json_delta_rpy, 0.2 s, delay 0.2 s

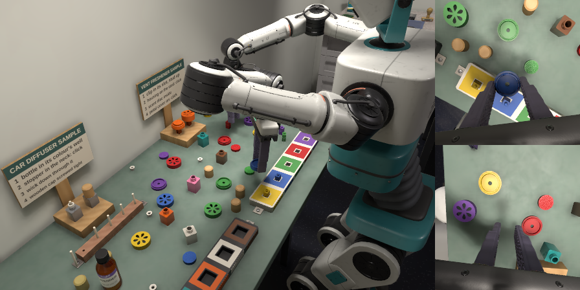R 535 -23 874, -1 0 -100, -4 100 0, 27. L 310 166 885, 5 4 -100, 71 -70 1, 48. Base. Camera -109 881 1538, 51 -64 -58, -80 -60 -5

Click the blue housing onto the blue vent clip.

{"right": {"position": {"x": 8.3, "y": -5.2, "z": -10.5}}, "left": {"position": {"x": -9.6, "y": -5.6, "z": -12.6}, "rotation": {"roll": 0.0, "pitch": -0.1, "yaw": 0.4}, "grip": 0.30}}
